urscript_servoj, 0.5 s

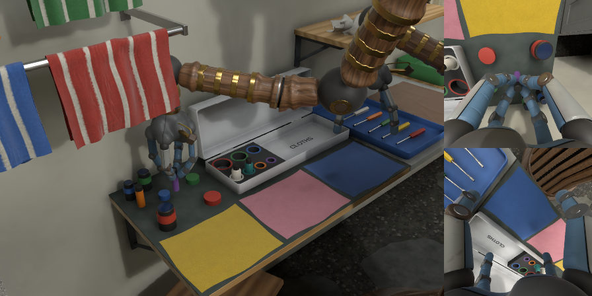R joints -20 -9 -8 124 -1 -115 -63, 402 -64 951, 0 0 -100, 0 100 0, 195, tips 0 -110 179, 109 0 179, 0 109 179, -109 0 179. L joints -23 25 64 89 -26 -98 -91, 598 479 894, -2 6 -100, -67 74 6, 13, tips 0 16 179, 17 0 178, 1 -16 179, -15 0 179. Torso joints 567. Base. Camera -261 929 1541, 70 -50 -52, -60 -80 -5
servoj([-0.3518, -0.1550, -0.1373, 2.1618, -0.0245, -2.0078, -1.0937]) # right
rq_move(0) # right
set_thumb([0.000, -0.110, 0.179]) # right
set_index([0.109, 0.000, 0.179]) # right
set_middle([0.000, 0.109, 0.179]) # right
set_ring([-0.109, 0.000, 0.179]) # right
servoj([-0.4032, 0.4385, 1.1134, 1.5460, -0.4561, -1.7112, -1.5893]) # left
rq_move(238) # left
set_thumb([0.000, 0.016, 0.179]) # left
set_index([0.017, 0.000, 0.178]) # left
set_middle([0.001, -0.016, 0.179]) # left
set_ring([-0.015, 0.000, 0.179]) # left
set_torso([0.567])
set_base([0.000, 0.000, 0.0000])

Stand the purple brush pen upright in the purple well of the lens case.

servoj([-0.6885, 0.3336, 1.1686, 1.7471, -0.3867, -1.8595, -1.4169]) # left
rq_move(255) # left
set_thumb([0.000, 0.006, 0.173]) # left
set_index([0.003, 0.000, 0.170]) # left
set_middle([0.000, 0.000, 0.170]) # left
set_ring([0.001, 0.000, 0.170]) # left
set_base([0.000, 0.000, -0.0003])
